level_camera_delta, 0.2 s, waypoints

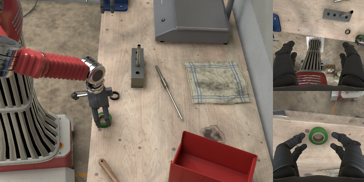R -66 1205 987, 15 99 2, -12 0 99, 72, tips 19 -44 147, 18 44 147, -18 44 147, -18 -44 147. L -71 952 1358, 0 100 0, 12 0 -99, 126, tips 18 74 147, 18 -74 147, -18 -74 147, -18 74 147. Camera 1246, 4 73 68, 100 -5 0

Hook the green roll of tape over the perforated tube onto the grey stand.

R501500500500500500501t500500500i500500500m500500500r500500500 L500500500
